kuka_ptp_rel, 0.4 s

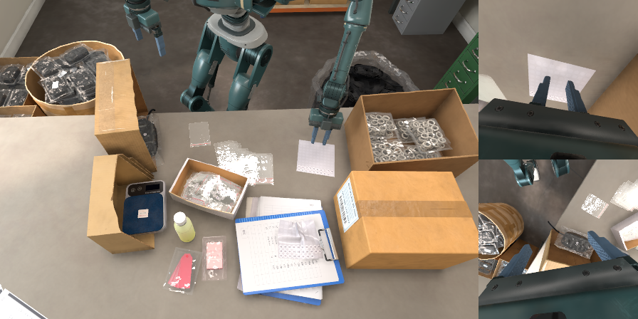R joints 103 5 -86 86 -77 96 -98, 413 57 317, 0 0 -100, 0 100 0, 110. L joints 34 116 -100 104 98 -8 18, 153 627 43, 26 16 -95, -54 84 -1, 32. Torso joints 388. Camera 835 827 928, -40 -35 -85, -67 74 1

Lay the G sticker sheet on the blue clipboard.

R: PTP_REL {A1 0.00, A2 -0.04, A3 -0.01, A4 -0.07, A5 0.00, A6 0.01, A7 -0.02}
L: PTP_REL {A1 -3.44, A2 -1.99, A3 0.16, A4 -0.81, A5 -4.55, A6 3.36, A7 5.56}
